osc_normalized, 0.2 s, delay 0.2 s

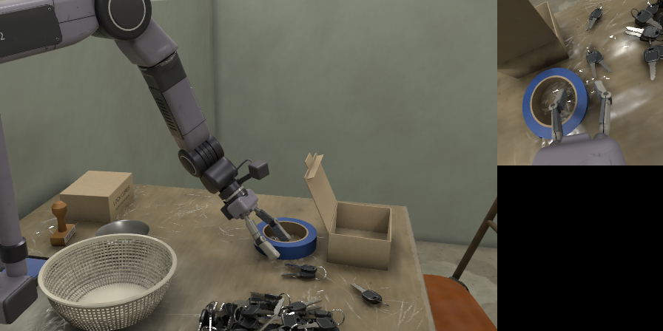R 393 -410 24, -12 -69 -71, -98 19 -1, 48. Camera -337 -509 437, 92 19 -35, 20 -98 0

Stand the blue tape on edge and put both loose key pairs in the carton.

[0.000, 0.000, 0.000, 0.000, 0.000, 0.000, 0.83]
